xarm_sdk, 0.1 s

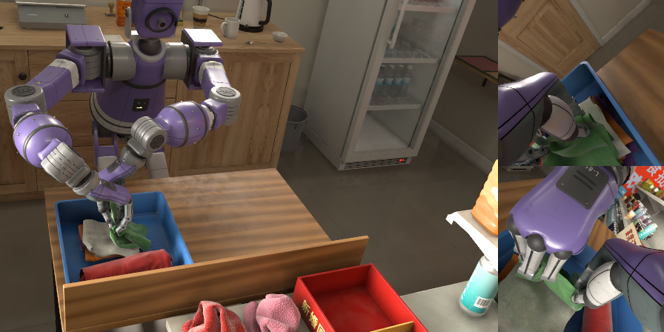R 626 -193 97, 9 8 -99, 1 100 8, 0, tips 14 36 125, 19 51 126, 4 50 126, -13 47 122. L 540 -189 89, 12 8 -99, 1 100 8, 0, tips 14 -37 125, 19 -51 126, 5 -50 126, -13 -49 122. Base. Camera 1634 -404 927, -75 41 -52, 39 91 16
right.set_servo_cartesian([625.5, -193.1, 97.3, 175.3, 5.0, 178.9])
right.set_gripper_position(0)
right.move_thumb(14.3, 35.7, 125.3)
right.move_index(18.8, 50.9, 125.6)
right.move_middle(4.0, 50.0, 126.5)
right.move_ring(-12.8, 46.5, 121.9)
left.set_servo_cartesian([540.3, -189.3, 88.5, 175.4, 6.8, 179.0])
left.set_gripper_position(0)
left.move_thumb(13.6, -36.9, 125.0)
left.move_index(18.9, -50.9, 125.7)
left.move_middle(4.5, -49.8, 126.0)
left.move_ring(-13.3, -48.7, 122.2)
base.move(0.0, 0.0, 0.0)

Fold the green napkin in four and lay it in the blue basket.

right.set_servo_cartesian([625.8, -203.3, 87.4, 174.0, 5.0, 178.8])
right.move_thumb(17.8, 61.9, 115.4)
right.move_index(19.6, 34.5, 118.3)
right.move_middle(4.7, 41.8, 122.1)
left.set_servo_cartesian([539.4, -198.0, 81.4, 174.1, 6.9, 178.8])
left.move_thumb(17.5, -60.8, 115.5)
left.move_index(19.4, -36.2, 119.6)
left.move_middle(4.4, -43.2, 122.7)
left.move_ring(-12.9, -48.3, 121.5)
base.move(0.0, 0.1, 0.0)
